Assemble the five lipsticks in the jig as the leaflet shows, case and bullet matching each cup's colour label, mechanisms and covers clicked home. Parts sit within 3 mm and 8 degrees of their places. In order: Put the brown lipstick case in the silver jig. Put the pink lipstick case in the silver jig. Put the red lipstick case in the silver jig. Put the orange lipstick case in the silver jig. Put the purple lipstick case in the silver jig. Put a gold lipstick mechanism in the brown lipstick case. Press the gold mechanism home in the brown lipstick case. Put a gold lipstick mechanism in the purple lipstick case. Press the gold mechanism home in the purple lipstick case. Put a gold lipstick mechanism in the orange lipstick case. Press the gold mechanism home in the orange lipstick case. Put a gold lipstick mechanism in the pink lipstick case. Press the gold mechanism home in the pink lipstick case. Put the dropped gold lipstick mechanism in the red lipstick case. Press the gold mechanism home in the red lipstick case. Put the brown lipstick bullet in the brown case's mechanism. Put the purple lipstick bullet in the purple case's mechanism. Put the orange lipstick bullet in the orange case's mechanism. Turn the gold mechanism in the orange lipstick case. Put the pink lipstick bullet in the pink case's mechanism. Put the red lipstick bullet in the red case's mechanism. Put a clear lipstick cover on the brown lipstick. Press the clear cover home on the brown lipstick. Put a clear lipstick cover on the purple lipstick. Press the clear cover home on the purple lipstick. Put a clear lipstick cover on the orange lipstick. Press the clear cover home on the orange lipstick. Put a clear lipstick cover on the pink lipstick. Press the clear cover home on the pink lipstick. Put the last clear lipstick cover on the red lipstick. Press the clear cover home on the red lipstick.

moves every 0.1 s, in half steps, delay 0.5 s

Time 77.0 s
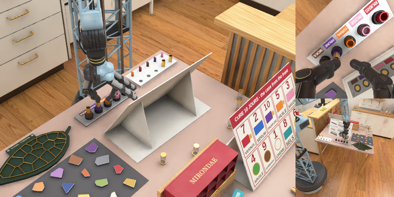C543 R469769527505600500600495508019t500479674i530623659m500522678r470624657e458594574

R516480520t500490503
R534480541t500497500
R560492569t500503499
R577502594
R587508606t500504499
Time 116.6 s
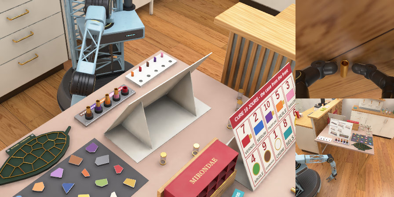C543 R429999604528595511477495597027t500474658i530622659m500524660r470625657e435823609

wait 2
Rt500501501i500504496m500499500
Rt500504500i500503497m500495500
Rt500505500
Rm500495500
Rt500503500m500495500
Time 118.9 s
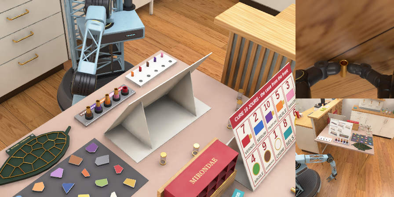C543 R429999605527595513478493597011t500480658i530616664m500514660r470612668e437823609

R500442498t500503499i500500499m500496498r500499500
R500432500t500502499i500500499m500497498
R500430500r500502499
R500450500i500499501m500496498r500500499
Rt500503499i500498501m500495498
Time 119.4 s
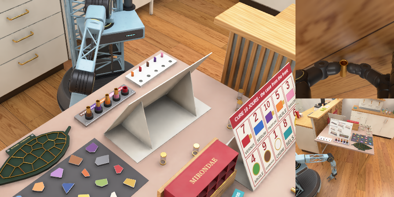C543 R429997604527596511478495597010t500480658i530608671m500514660r470606671e435819607

Ri500497502m500496498
Rt500502499i500499500m500497499
Ri500503498r500503499
R500496500r500504498
R500492500i500504498e506492499
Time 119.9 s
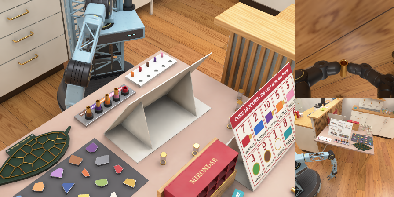C543 R429982604528596510478496597011t500480658i530607670m500514660r470606671e432802604

R500484500e506486499
R500478500e504478501
R500470500e500472502
R500466500e500466500
R500460500e500460498
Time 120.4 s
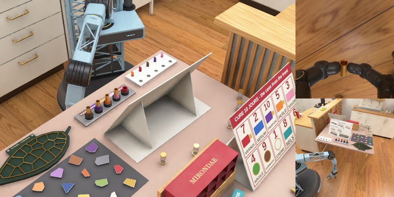C543 R429981604528595511477495597011t500480658i530607670m500514661r470608669e433802604

R500452500e500452498
R500448500e502446500
R500452500e500452500
R500456500e500456500
R500458500e500458500
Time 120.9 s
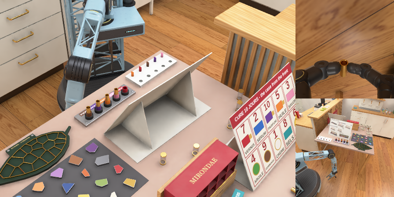C543 R429975604528595511477495597011t500480658i530610669m500514661r470609669e434796604

R500458500e500458500
R500456498e500458500
R500456500e500456500
R500458500e500458500
R500462500e500462500
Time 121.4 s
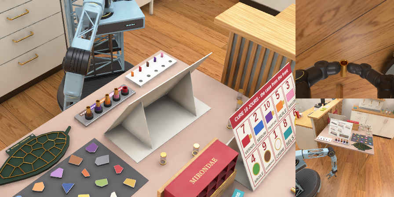C543 R429962604528595511477495597011t500480658i530610669m500514661r470609669e434784603

R500462500e500462500
R500460500e502460500
R500462500e502462500
R500466500e500466500
R500468500e500468500
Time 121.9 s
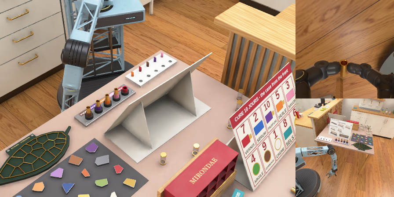C543 R429951604528595511477495597011t500480658i530610669m500514661r470609669e433773603

R500466500e500466500
R500466500e500466500
R500466500e500466500
R500466500e500466500
R500466500e500466500
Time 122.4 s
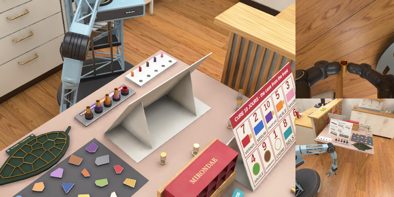C543 R429942604528595511477495597011t500480658i530610669m500514661r470609669e434763603

R500466500e500466500
R500466500e502466500
R500470500e502470502
R500462500e500464502
R500454500e500454500
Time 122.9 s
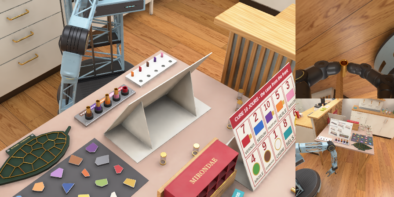C543 R429933604528595511477495597011t500480658i530610669m500514661r470609669e434755603

R500454500e500454500
R500456500e500456500
R500456500e500456500
R500458500e500458500
R500460500e500462500
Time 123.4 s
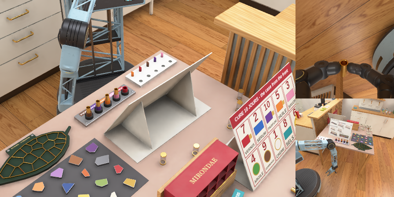C543 R429924604528595511477495597011t500480658i530610669m500514661r470609669e434746603

R500458500e500458500
R500456500e500456500
R500456500e500456500
R500458500e500458500
R500458500e500460500
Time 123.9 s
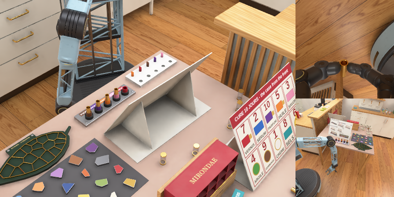C543 R429913604528595511477495597011t500480658i530610669m500514661r470609669e434734603

R500458500e500458500
R500460500e500460500
R500462500e500462500
R500462500e502462500
R500462500e502464500
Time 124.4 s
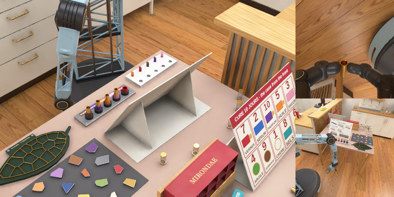C543 R429902604528595511477495597011t500480658i530610669m500514661r470609669e434724603

R500464500e500464500
R500464500e500464500
R500466500e500466500
R500470500e500470502
R500476500i500501499m500496498r500501499e500476502
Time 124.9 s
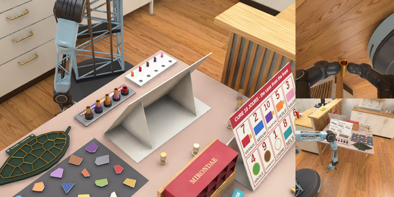C543 R429892604528595511477495597011t500480658i530610669m500514661r470609669e434713603

R500482500e500482502
R500490502e498490500
Re500496500
hold
hold
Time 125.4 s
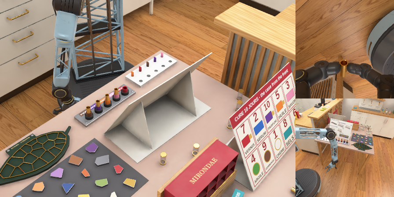C543 R429884604528595511477495597011t500480658i530610669m500514661r470609669e434705603

R500500500
hold
R500496500
R500488500e500488500
R500474500e500474500
R500460500e500460500
R500450500e500448500
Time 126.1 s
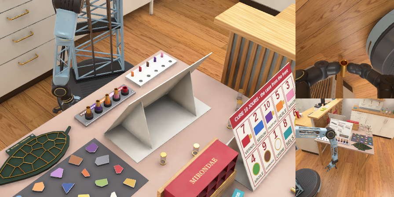C543 R429882604528595511477495597011t500480658i530610668m500514660r470610668e434703604

R500444500e500444498
R500448502e500448498
R500458502e500458500
R500460500e500460500
R500460498e502462500
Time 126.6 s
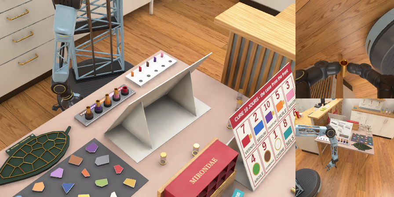C543 R429876604528595511477495597011t500480658i530610668m500514660r470610668e434698604

R500462500e502462500
R500464500e500464500
R500466500e500466500
R500466500e500466500
R500466500e500466500
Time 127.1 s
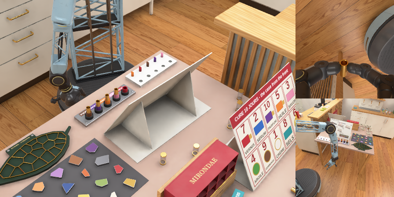C543 R429864604528595511477495597011t500480658i530610668m500514660r470610668e433685603

R500466500e500466500
R500468500e500468500
R500468500e500468500
R500470500e500470502
R500478500e503478503
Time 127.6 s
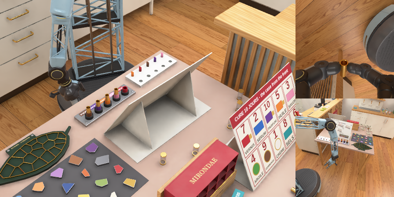C543 R429855604528595511477495597011t500480658i530610668m500514660r470610668e434676603

R500490500
hold
hold
hold
hold
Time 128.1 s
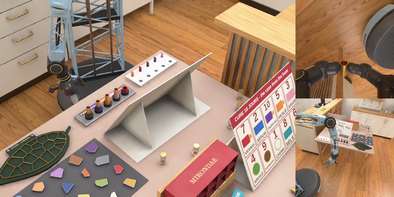C543 R429847604528595511477495597011t500480658i530610668m500514660r470610668e434668603

R486492501499500515500
R470484503498500529500
R454466506497502544500
R444456508497502552500i500499501m500495497r500499501
R454454506498500546500i500497502r500498502
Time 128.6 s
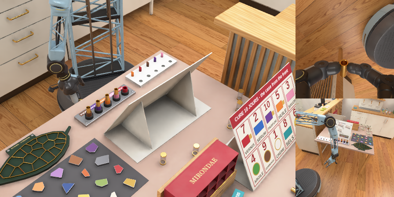C543 R429846604528595511477495597011t500480658i530610668m500514660r470610668e434667604

R468462505497500533500i500495503m500494496r500495503e550466495
R475466506497500525500t500503499i500494504r500493504e571480499
R477468507499500523500i500493504m500494497r500493504e608492505
R481468506499498523500i500493504r500492504e611504510
R479464505497498525500i500494503r500493504e616506517
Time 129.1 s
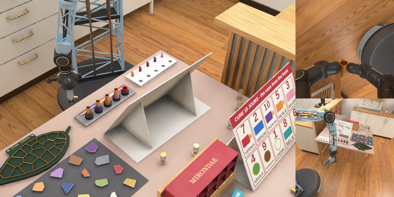C543 R419840605498600509480491598011t500480658i530610668m500514660r470610668e442658602

R474458502496498528500i500495502r500494503e622508524
R476454503496498528500r500498501
R478450501494498528500i500497501r500499501
R476442501494498530500t500504498r500499500
R476432501493496532500i500498501r500498501
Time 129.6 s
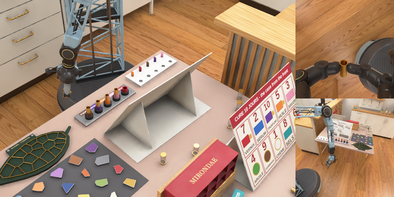C543 R412831606477597507482489598010t500480658i530601673m500513659r470600674e463654603

R475424499491496535500
R478416501492496537500
R477410499490494537500
R481404496490492537500
R485400497488492537500
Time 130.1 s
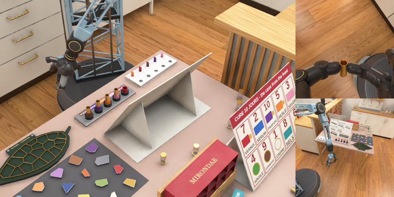C543 R405818606455589501483490598010t500480658i530596675m500513659r470596676e493656611

R489398496488492538500
R491398498487492536500
R497396497487490534500
R501398496487490534500
R503400495486490532500
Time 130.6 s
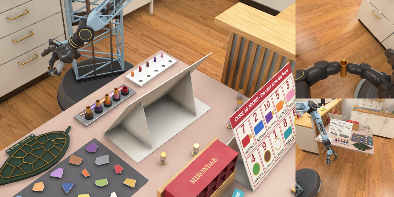C543 R399794605431572491480493598010t500480658i530595676m500513659r470595676e522661628

R505404495486490530500
R506420499489492525500
R508442500492494518500
R502472498
R498492500
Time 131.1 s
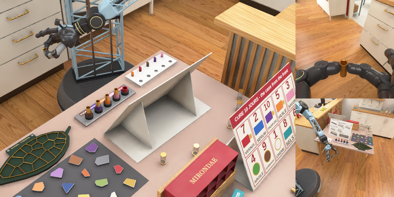C543 R398767603415548478473497596010t500480658i530595676m500513659r470595676e543667650

Rt500503499i500503499m500497499r500502499
Rt500502499i500508496m500498500r500507496
Ri500510495r500510494 B501500501
Ri500510495m500497499r500511494 B507500509
Ri500507496r500508496 B518500522
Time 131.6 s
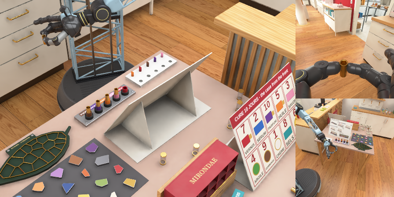C543 R399752602411533470468500595010t500480658i530595676m500513659r470595676e553671665

R503500497 B531501538
Ri500503498r500503498 B542502551
R504502497 B550503561
R502500500500500502500 B555503567
B558504570
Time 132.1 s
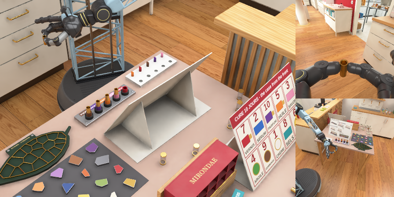C543 R402752600411533469467500594011t500480658i530606671m500514661r470606670e553671665

R502500500 B558504570
B554503565
B547503556
B538502546
R498498502 B527501532
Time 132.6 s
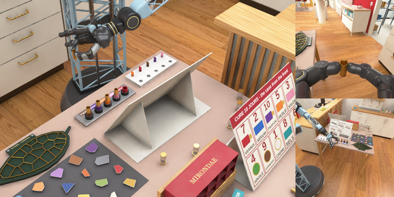C543 R441752573419532451449500586011t500480658i530609669m500514661r470610668e574671667

R496498501 B514501515
R492498500
R494498501
hold
hold
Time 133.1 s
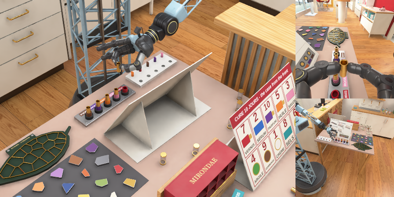C543 R486752555430532436432499574011t500480658i530609669m500514661r470610668e598670674

hold
hold
R500522500 B500500500
R502546502
R502566502
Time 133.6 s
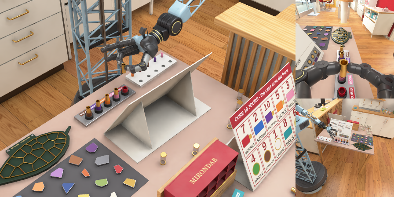C543 R489752554431532435431499572011t500480658i530609669m500514661r470610668e601671675

R502572502500502498500
R500566502
R502552502
R502528502
R500510502
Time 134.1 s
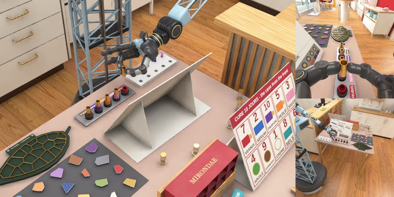C543 R489758554431532435431500572011t500480658i530609669m500514661r470610668e600674675

hold
hold
R498506498
R498512498500500502500
R498516500
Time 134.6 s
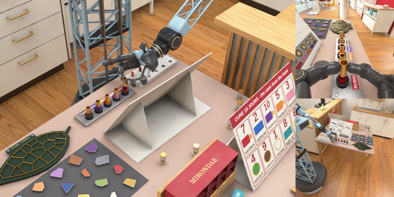C543 R489771554431533435432500573011t500480658i530609669m500514661r470610668e598680671

R500518500
R500520500
R500522500
R498518500
R500512500
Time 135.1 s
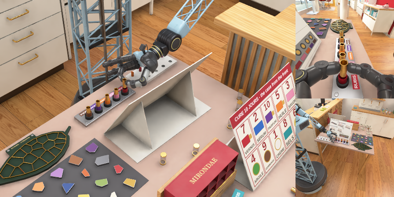C543 R489772554431532435432499573011t500480658i530609669m500514661r470610668e598681670

R500506500
hold
R500502500
hold
hold
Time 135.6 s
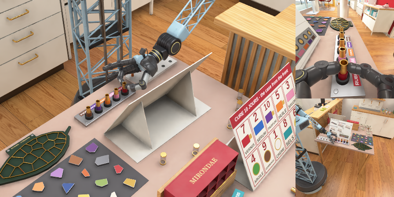C543 R488777554431532435432499573011t500480658i530609669m500514661r470610668e597684669

R500500500t500501500m500499500
R500498500500498500500t500499500m500501500
hold
Rt500499500m500501500
Rt500498500m500501500
Rt500496500m500503500e501496496
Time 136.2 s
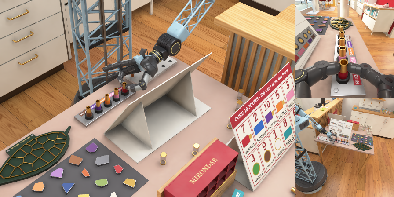C543 R489777554431532435432499573011t500480658i530609669m500514660r470610668e597685669

Rt500493500i500505497m500508500r500505497e502490490
Rt500493500i500510493m500509500r500510493e502486482
Rt500499500i500511492m500504499r500511492e501482476
Rt500502500i500509493r500509493
R498498500i500506495r500506495
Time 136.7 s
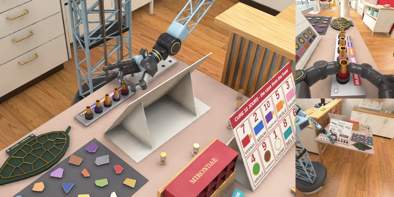C543 R489777554431532435431499572015t500478658i530609669m500516661r470610668e596685670

R498488500t500502500m500499500
R500472500i500502498
R500466500t500501500r500501499
R500468500
R493476503i500503497
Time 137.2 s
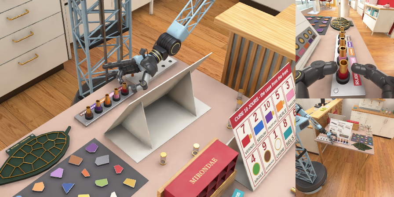C543 R489777554431532435431499572026t500474658i530622660m500523660r470622659e597682666

R484480509
R477488513
R477498513
R481510510
R491518504
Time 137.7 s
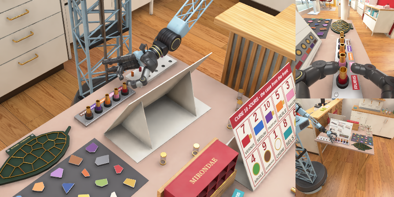C543 R489771554431532435431499572024t500475658i530622660m500522660r470624657e598679668

R498524502
R500528500e496506483
R500522500e496504483
R500520500e498502489
Re498504491
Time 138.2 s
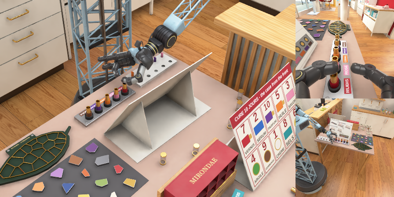C543 R484770557431532435431499572023t500475658i530622659m500522660r470624657e597684673

hold
hold
R500508502t500499502
R500492502
R500470500
